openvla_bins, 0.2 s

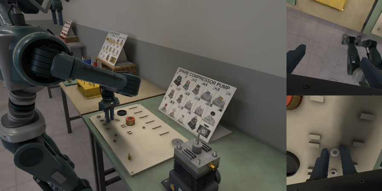R -191 135 1170, 0 92 39, -60 31 -74, 23. L -516 -440 1236, 0 92 40, 60 32 -73, 110. Base. Camera 605, 0 -92 -40

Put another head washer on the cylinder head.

128 128 128 128 128 128 47 128 128 128 128 128 128 255 128 128 128
